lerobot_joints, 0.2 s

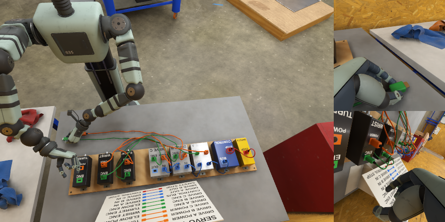R joints 114 -10 -8 78 -46 17 -110, 658 -22 1019, 86 12 -49, -23 96 -16, 20, tips 12 16 104, 12 62 105, 5 36 62, -8 34 55. L joints 58 13 67 87 -11 31 -47, 428 -154 832, -10 -74 -66, -99 13 0, 6, tips 13 -24 104, 13 -50 105, 5 -37 55, -9 -35 49. Torso joints 815. Base. Camera 828 319 1778, -48 9 -87, 12 99 4
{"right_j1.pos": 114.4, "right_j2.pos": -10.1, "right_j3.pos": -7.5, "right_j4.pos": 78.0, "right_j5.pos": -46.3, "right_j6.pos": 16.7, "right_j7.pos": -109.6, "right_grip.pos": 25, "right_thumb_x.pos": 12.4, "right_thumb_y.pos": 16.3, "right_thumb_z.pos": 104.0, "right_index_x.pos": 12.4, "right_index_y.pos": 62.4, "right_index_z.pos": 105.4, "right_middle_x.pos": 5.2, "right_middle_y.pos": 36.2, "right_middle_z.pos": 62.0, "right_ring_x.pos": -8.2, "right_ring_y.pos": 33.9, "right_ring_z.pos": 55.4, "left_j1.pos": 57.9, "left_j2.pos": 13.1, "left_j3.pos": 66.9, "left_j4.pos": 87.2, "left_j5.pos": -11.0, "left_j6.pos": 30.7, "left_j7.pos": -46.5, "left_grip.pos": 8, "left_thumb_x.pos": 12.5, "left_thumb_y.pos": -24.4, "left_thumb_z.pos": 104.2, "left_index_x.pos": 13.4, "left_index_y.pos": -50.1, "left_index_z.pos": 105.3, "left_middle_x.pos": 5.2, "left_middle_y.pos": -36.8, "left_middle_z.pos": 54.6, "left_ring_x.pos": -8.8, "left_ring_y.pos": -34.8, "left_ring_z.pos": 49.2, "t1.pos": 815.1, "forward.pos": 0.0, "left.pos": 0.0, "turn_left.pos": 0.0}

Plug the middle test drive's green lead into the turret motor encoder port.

{"right_j1.pos": 114.4, "right_j2.pos": -10.1, "right_j3.pos": -7.5, "right_j4.pos": 78.0, "right_j5.pos": -46.3, "right_j6.pos": 16.7, "right_j7.pos": -109.6, "right_grip.pos": 25, "right_thumb_x.pos": 12.4, "right_thumb_y.pos": 16.4, "right_thumb_z.pos": 104.0, "right_index_x.pos": 11.9, "right_index_y.pos": 62.4, "right_index_z.pos": 105.7, "right_middle_x.pos": 4.8, "right_middle_y.pos": 36.7, "right_middle_z.pos": 61.6, "right_ring_x.pos": -8.2, "right_ring_y.pos": 33.8, "right_ring_z.pos": 55.4, "left_j1.pos": 57.9, "left_j2.pos": 13.1, "left_j3.pos": 66.9, "left_j4.pos": 87.2, "left_j5.pos": -11.0, "left_j6.pos": 30.7, "left_j7.pos": -46.5, "left_grip.pos": 0, "left_thumb_x.pos": 14.0, "left_thumb_y.pos": -35.5, "left_thumb_z.pos": 101.2, "left_index_x.pos": 14.5, "left_index_y.pos": -40.5, "left_index_z.pos": 101.9, "left_middle_x.pos": 5.2, "left_middle_y.pos": -37.8, "left_middle_z.pos": 52.4, "left_ring_x.pos": -8.8, "left_ring_y.pos": -35.9, "left_ring_z.pos": 46.9, "t1.pos": 815.0, "forward.pos": 0.0, "left.pos": 0.1, "turn_left.pos": 0.0}
